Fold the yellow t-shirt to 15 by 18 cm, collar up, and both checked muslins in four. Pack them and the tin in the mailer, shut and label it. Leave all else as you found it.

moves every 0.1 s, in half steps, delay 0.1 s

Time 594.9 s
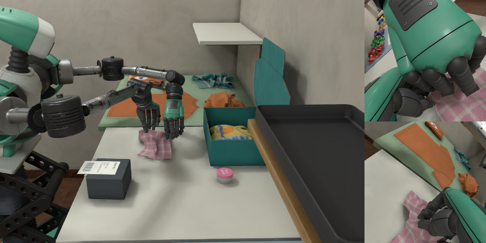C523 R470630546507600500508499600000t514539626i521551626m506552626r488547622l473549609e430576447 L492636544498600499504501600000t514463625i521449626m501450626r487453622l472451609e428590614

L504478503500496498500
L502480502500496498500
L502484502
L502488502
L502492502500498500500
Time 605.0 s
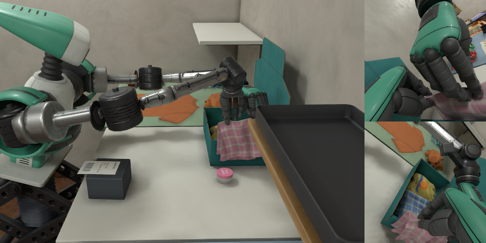C523 R542607510507600500508499600000t514539625i521551626m506551626r487548622l473549609e466573451 L565608513518584449459554573000t514462625i521449626m501450626r487453622l472451609e471592584

R498526540 L498524540506500499500
R498524540 L498522540
R498526540 L498524540504502501500
R498526542 L498522540504502501500
R497524538 L499522536506500501500
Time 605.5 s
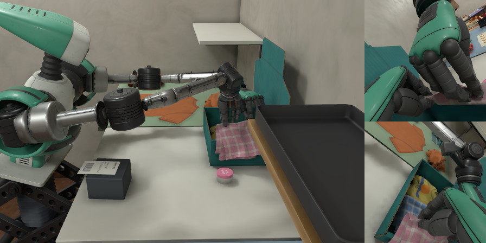C523 R541614521506600500508499600000t514539625i521551626m506551626r487548622l473549609e466576457 L565614524518586452459551576000t514462625i521449626m501450626r487453622l472451609e470594590

R498520534 L498520534
R497516528 L497514526
R498512520 L499508518502500500500
R498506510 L498504510
hold
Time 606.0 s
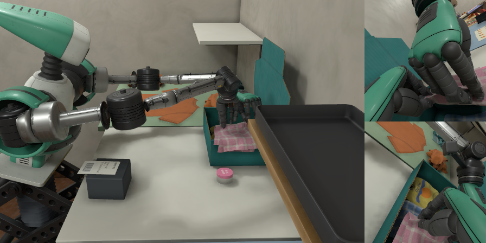C523 R541618528507600500508499600000t514539625i521551626m506551626r487548622l473549609e467578464 L564619531518587454458549577000t514462625i521449626m501450626r487453622l472451609e468596594

hold
hold
R500500500
hold
hold
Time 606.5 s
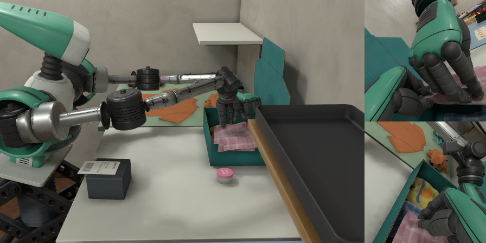C523 R541619528507600500508499600000t514539625i521551626m506551626r487548622l473549609e467578464 L564619531518587454458549577000t514462625i521449626m501450626r487453622l472451609e468596594

hold
L500500500
R499504504500500498500 L501504504
R500510510500502498500 L500510510502502500500
R499518516502502498500 L501516516
R498522522502502498500 L500520522502500500500
R499524524501502496500 L499524524502500500500
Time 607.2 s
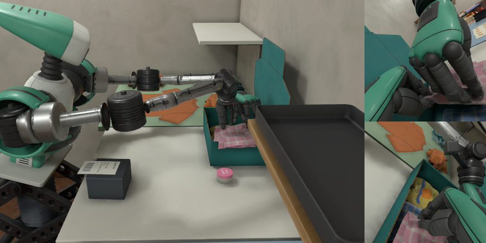C523 R541621530508600501509498600000t514539625i521551626m506551626r487548622l473549609e467579464 L564621533518588455459548578000t514462625i521449626m501450626r487453622l472451609e468597594

R499524524501502496500 L501522525502500500500
R497524524503502496500 L502522523
R498524522503504496500 L500522522502500502500
R500524522 L500524522
R499524524500502498500 L500522522502500500500
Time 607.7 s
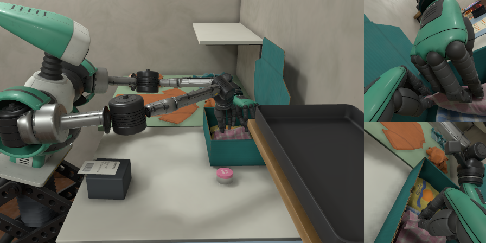C523 R541627536511599502511497599000t514539625i521551626m506551626r487549623l473549609e467583465 L564627539517588456458547578000t514462625i521449626m501450626r487453622l472451609e467599595

R497524524500502498500 L500524522502500500500
R497526524500504498500e500504510 L499522524502500502500
R497526524498504498500e499504514 L500524522e502500498
R500524522498504498500e497508518 L502522523500500502500
R498520522 L502518523
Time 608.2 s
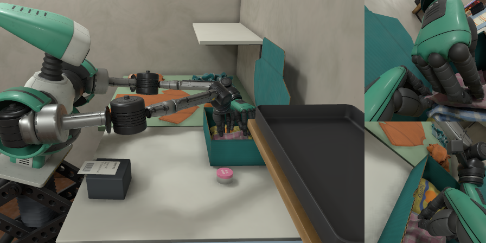C523 R541634543513599501513497599000t514539625i521551626m506551626r487549623l473549609e467585469 L564635545515589457458545579000t514462625i521449626m501450626r487453622l472451609e467601595

R498520520500502498500 L498520520500500502500
R499516516500502498500 L499514514
R498512512 L500508510
L501504504i497525487
hold
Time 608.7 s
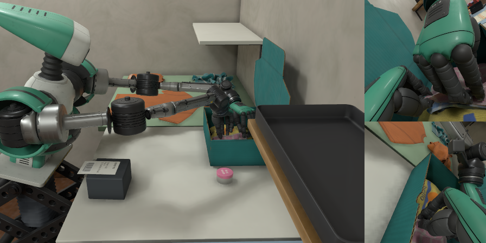C523 R541638547514599501515497599000t514539625i521551626m506551626r487549623l473549609e466587473 L564638550515589457457545579000t514462625i521449626m501450626r487453622l472451609e467602595

L500498500
hold
hold
R500500502t507542477 Li496525488
Rt505531485i499485493m499495496r500502499l499504500 L500498502t504469485i498517492m503507495r500495501l500496501
R499502504t502509495i500501498m498505498r500506498l498511501 Lt502491495i499499499m502495498r500489501l499490501
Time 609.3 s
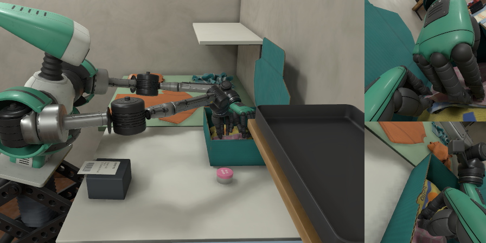C523 R541638547514599501515497599000t514539625i521551626m506552626r487549623l473549609e466587474 L564639550515589457457545579000t514462625i522449626m501450626r487453622l472451609e467602594

Rt502492499i501512500m498512500r500515499l500517500 L500500502t501506499i500493499m502488500r500486501l500486500
Rt503489499i503514500m499511500r501514500l500514500 L500500502t502509499i502485500m501486500r501490500l500488500
R500500502t503486501i502512500m500510501l501507499 L500500502t501512500i501485499m501488500r500492499l501494499
Rt500493501i501505500m500503501r500503500l500503500 Lt500507501i500491500m501495500r500495499l501495500
R500498502i500500499 L500498502t500502501i500499500m500499500
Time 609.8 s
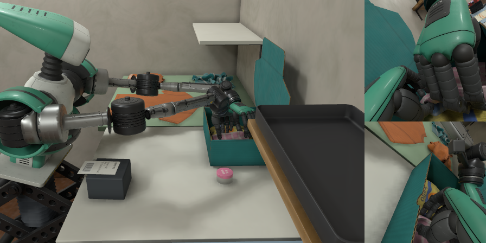C523 R541639548514599501515497599021t515529624i521566625m504565625r488565622l472566609e466588475 L564639550514589457457545579021t515471624i521434625m504435625r488438622l472436609e467602594

R500490502t500501500i500498500m500499500 L500490502m500502500l500497500
R498480502t500501500 L498480502t500499500
R498468500 L498468502i500501500m500501500
R498460498 L498460502
R500450500 L500450500
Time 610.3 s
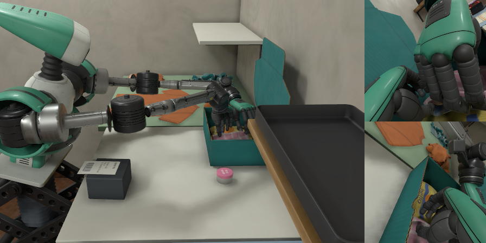C523 R541634548514599501515497599020t515529625i521564625m504565625r487565622l472567610e466586475 L564634551515589457457545579020t515471624i521435625m504436625r487435621l472433609e467601596

R498444500500502500500 L500446500
R496446497 L498448500502498502500
R496450491500506502500 L494456501504494503500
R495444485500510502500e501462476 L491448504503492505500
R492434476502514502500 L486438510505488505500e484468540
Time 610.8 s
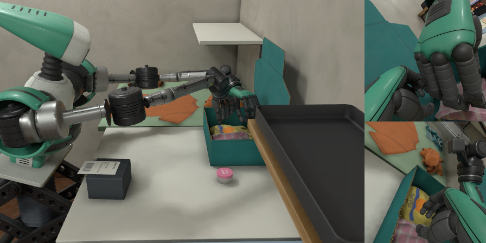C523 R540621547513599501518497598020t515529625i521564625m504565625r487565622l472567610e465580474 L564622551514590459455543578020t515471624i521436625m504436625r487435621l472433609e467596598

R489442463501520504500 L479438514509484506500e476462548
R487456453503528505500 L472446521511480506500
R487470440503532505500 L468456530513480507500
R489476433504532503500 L465460536515480509500
R491482429504532503500 L460464537515480509500
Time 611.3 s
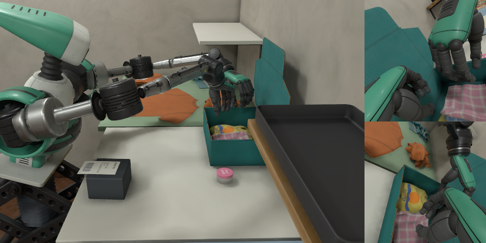C523 R538609535511599500540495592020t515529625i521564625m504565625r487565622l472567610e465569457 L558608557515594469440533573020t515471624i521436625m504436625r487435621l472433609e460588611

R493486429503532505500 L459468535515480509500
R497492432503532505500 L460474529515478507500
R502496437502532502500e477472453 L463478523513478507500
R503502440502534502500e477470461 L464482519511480506500
R503504440501534504500e475474463 L464484518511480506500
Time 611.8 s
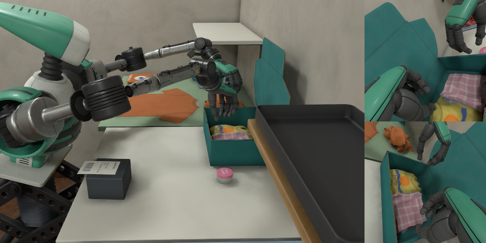C523 R537606518509600501564494576020t515529625i521564625m504565625r487565622l472567610e460562439 L547601566513598484425520563020t515471624i521436625m504436625r487435621l472433609e451581621

R503508440501532504500 L464484516513480507500
R503510440502532502500 L465486514513480505500
R502514445502530502500 L465488512511480504500
R503514452502526502500 L468494508509482506500e482482511
R503514464500520502500 L477496506507486503500e489486506
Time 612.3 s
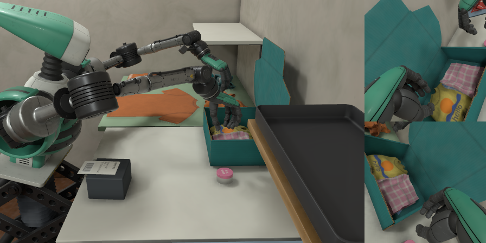C523 R537609504506600501582495557020t515529625i521564625m504565625r487565622l472567610e454557430 L539598569511599495415512551020t515471624i521436625m504436625r487435621l472433609e445577626

R501510474500514500500 L483496503506490503500
R499510485500508502500 L490502500504496503500
hold
hold
R500498502
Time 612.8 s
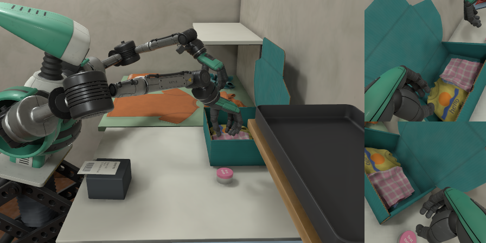C523 R538611498505600500588496547020t515529625i521564625m504565625r487565622l472567610e453556428 L535597570509600500411508545020t515471624i521436625m504436625r487435621l472433609e443575627

Rt500498500i500503500m500502500r500503500l500503500
R500504498t500492500i500508500m500508500r500508500l500508500
R501510494t500487500i500513500m500513500r500511500l500513500
R500518490t500483500i500517500m500516500r501512500l501513500
R500520488500500502500t500482500i500518500m500517500r501514500l501517499
